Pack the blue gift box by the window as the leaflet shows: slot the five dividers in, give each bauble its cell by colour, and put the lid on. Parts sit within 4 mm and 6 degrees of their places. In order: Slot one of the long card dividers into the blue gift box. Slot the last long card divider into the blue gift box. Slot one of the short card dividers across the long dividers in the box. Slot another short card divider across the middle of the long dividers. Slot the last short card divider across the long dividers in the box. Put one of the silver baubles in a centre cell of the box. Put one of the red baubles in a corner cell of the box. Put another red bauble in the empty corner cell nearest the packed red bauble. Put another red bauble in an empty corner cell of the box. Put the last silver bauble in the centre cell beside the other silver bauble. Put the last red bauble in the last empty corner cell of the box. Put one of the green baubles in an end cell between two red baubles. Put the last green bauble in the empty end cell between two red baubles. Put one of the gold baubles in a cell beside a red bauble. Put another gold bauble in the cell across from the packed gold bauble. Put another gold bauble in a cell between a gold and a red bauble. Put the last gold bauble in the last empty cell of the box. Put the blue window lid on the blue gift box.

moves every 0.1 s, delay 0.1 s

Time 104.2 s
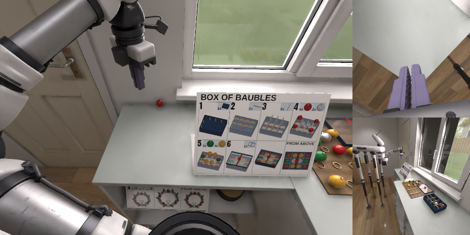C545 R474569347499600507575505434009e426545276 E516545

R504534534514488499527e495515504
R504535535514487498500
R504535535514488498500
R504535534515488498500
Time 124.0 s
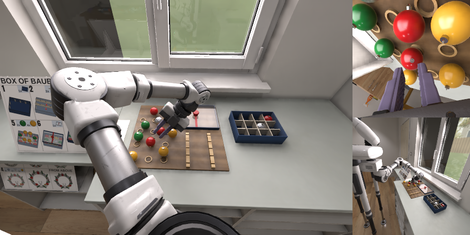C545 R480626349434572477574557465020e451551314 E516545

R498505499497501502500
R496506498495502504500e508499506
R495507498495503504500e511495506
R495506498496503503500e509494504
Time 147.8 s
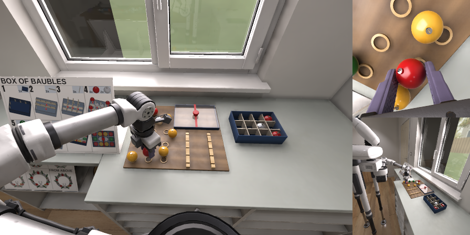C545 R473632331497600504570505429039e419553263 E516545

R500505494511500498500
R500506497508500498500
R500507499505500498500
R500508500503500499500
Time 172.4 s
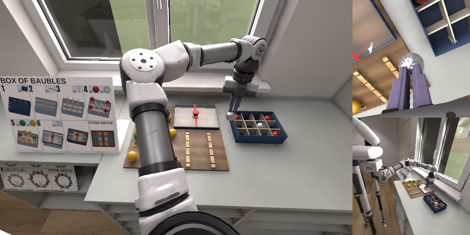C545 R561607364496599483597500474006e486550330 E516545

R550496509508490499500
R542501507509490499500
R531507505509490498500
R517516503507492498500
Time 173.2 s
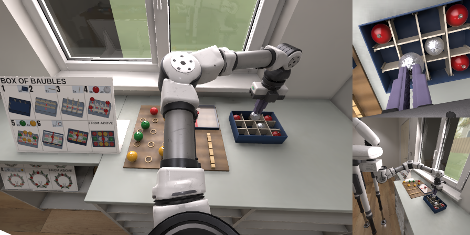C545 R583615368500600500600500496006e500551332 E516545

hold
hold
hold
R500507500
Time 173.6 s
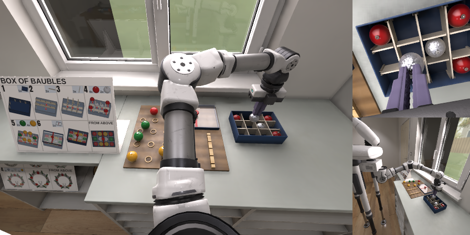C545 R583616368500600500600500495006e500552332 E516545

R499515500501499500500
R499521500
R500522500
R500521500
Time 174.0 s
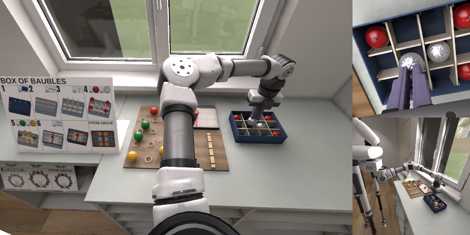C545 R583624368500600500600500496006e500555333 E516545

R500519500
R500514500
R500509500
R500504500
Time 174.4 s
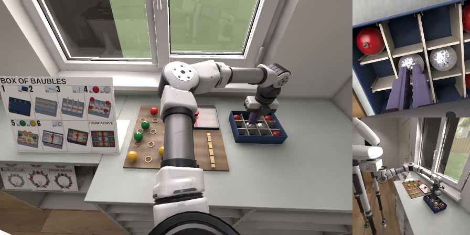C545 R583630368500600500600500496006e500558334 E516545

hold
hold
R500500500500500500509
hold
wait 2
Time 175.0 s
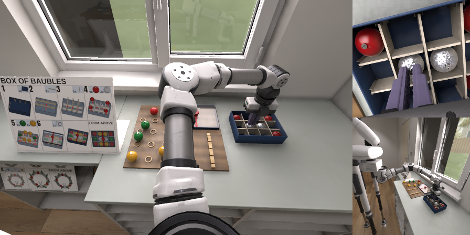C545 R583631368500600500600500496015e500558334 E516545

R500498500
R500491500
R499484500500501500500
R496483501499505502500
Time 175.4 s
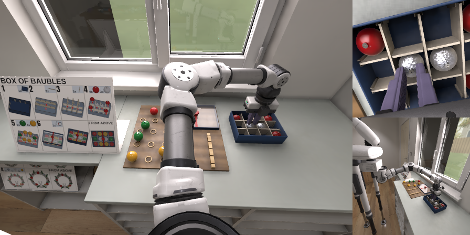C545 R583628368500600501600500496015e500556334 E516545

R490486503499509504536
R481490505500513505500
R472493507499515507500
R463495509498516507500
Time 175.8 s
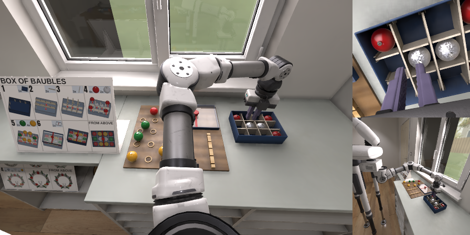C545 R577622369494600500598506481017e497554333 E516545

R457497510498516507500
R451499511498515507500
R448500511498515507500
R448500512497514507500
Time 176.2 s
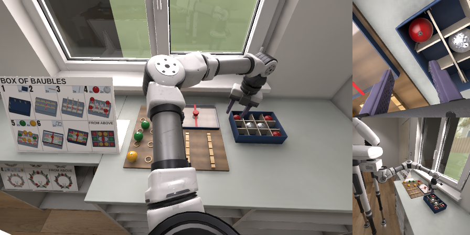C545 R558621374484599500590515458051e486552331 E516545

R448500512497514507500
R448500512497513506500
R447500512497512506500
R448500512496512506500
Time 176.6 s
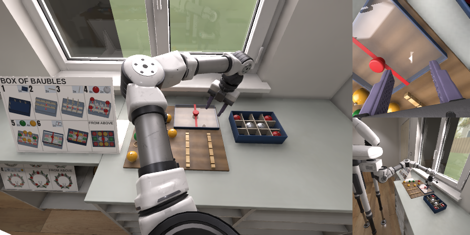C545 R538622378476597500579520442051e478551328 E516545

R448500512496512506500
R448500512496513506500
R448501512496513506500
R448501512495513507500
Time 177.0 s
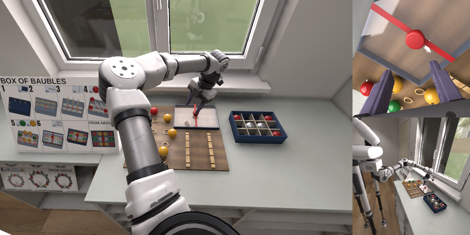C545 R512622385467594501562522425051e466550323 E516545

R448501512494513507500
R450501511494514507500
R453502510493515507500
R460504509493514507500
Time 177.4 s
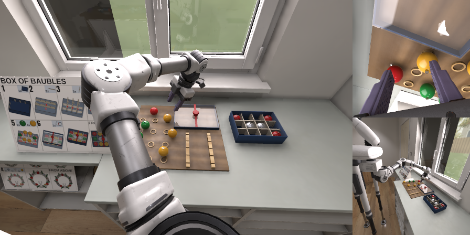C545 R490622390457591501543521412051e460550320 E516545

R468506508493513507500
R477508506494511506500
R485510504496508505500
R493511502497505503500
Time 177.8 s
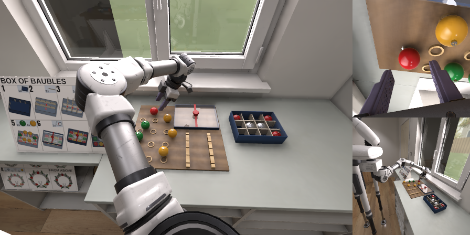C545 R477625393449586500525515404051e459552320 E516545

R498510501499503501500
R500506500
R500502499500500500500
hold
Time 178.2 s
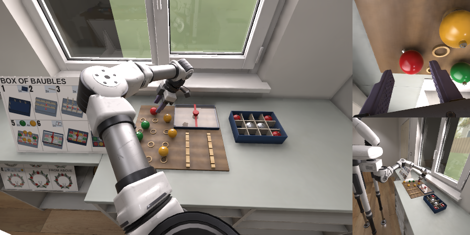C545 R476629393448585501521514403051e459553320 E516545

hold
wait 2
R497505501
R494510501
R491514500
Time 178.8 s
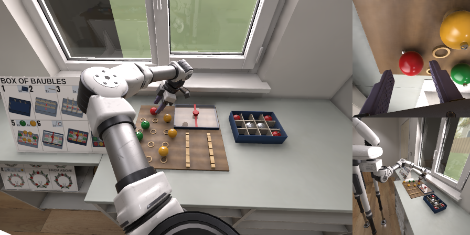C545 R475631393448585501521514403051e458555320 E516545

R491514500
R493511500
R495508500
R497504500
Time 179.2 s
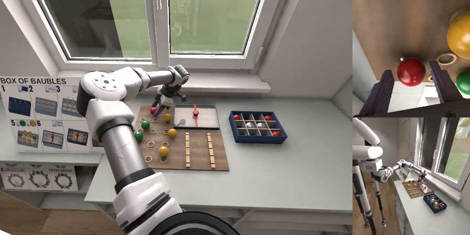C545 R472636393448585501521514403051e457557320 E516545

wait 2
R500500500500500500497
hold
R500500500500500500496
R500500500500500500497
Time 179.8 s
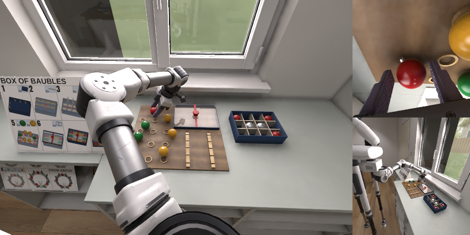C545 R472636393448585501521514403047e457557320 E516545

hold
R500500500500500500497
hold
R500500500500500500497
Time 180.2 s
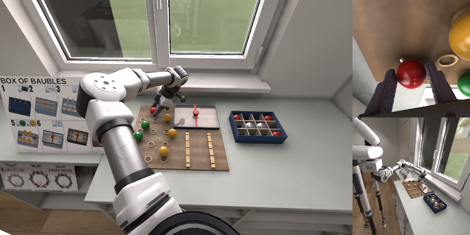C545 R472636393448585501521514403042e457557320 E516545

hold
R500500500500500500497
hold
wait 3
R500494500501500498500
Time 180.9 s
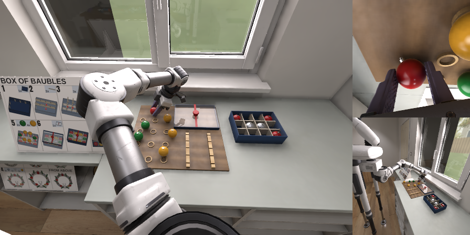C545 R472636393448585501521514403039e457557320 E516545

R500489500503500496500
R501490498506499493500
R502494496508498489500
R502497494509497487500
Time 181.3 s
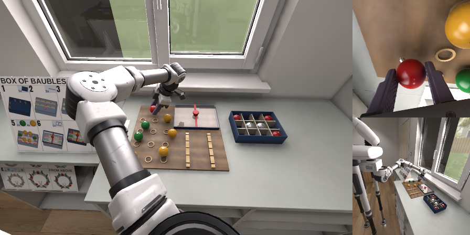C545 R472633393455589506523518404039e453555317 E516545

R502499492510497486500
R503500490510497485500
R503500489509497485500
R503500488509498485500
